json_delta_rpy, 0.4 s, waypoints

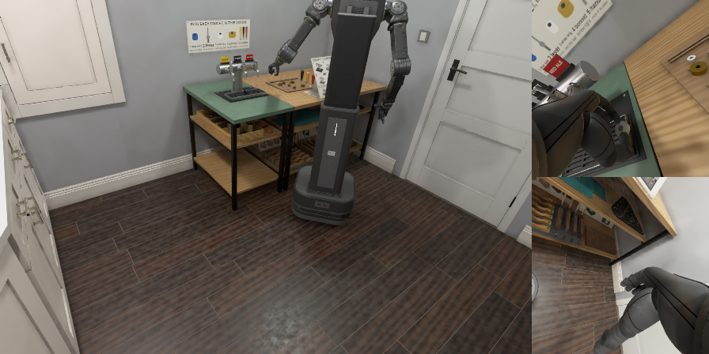R 163 -301 721, -7 -18 -98, 99 13 -10, 81, tips 13 -10 103, 18 89 104, 3 90 105, -10 90 102, -24 88 86. L 303 510 902, 1 2 -100, -44 -90 -3, 8, tips 15 -24 90, 15 -53 92, 5 -37 56, -9 -35 49, -19 -34 45. Base. Camera -1979 40 1515, 82 17 -55, 24 -97 5

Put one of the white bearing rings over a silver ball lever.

{"right": {"position": {"x": -0.3, "y": 0.2, "z": 0.3}, "thumb": {"thumb_x": -0.1, "thumb_y": 0.1, "thumb_z": 0.0}, "index": {"index_x": 0.1, "index_y": -0.1, "index_z": 0.0}, "middle": {"middle_x": -0.1, "middle_y": -0.1, "middle_z": 0.0}, "ring": {"ring_x": -0.1, "ring_y": -0.1, "ring_z": 0.0}, "little": {"little_x": 0.0, "little_y": -0.1, "little_z": 0.0}}, "left": {"position": {"x": -70.7, "y": 71.4, "z": 68.1}, "rotation": {"roll": 0.1, "pitch": 0.2, "yaw": -4.2}, "grip": 0.06, "thumb": {"thumb_x": 0.0, "thumb_y": -1.5, "thumb_z": -1.0}, "index": {"index_x": 0.4, "index_y": 4.1, "index_z": -1.4}, "middle": {"middle_x": 0.0, "middle_y": -0.2, "middle_z": 0.8}, "ring": {"ring_x": 0.0, "ring_y": -0.1, "ring_z": 0.9}, "little": {"little_x": 1.0, "little_y": 0.0, "little_z": 1.1}}, "base": {"forward": 0.1, "left": -0.2, "turn_left": 0.0}}
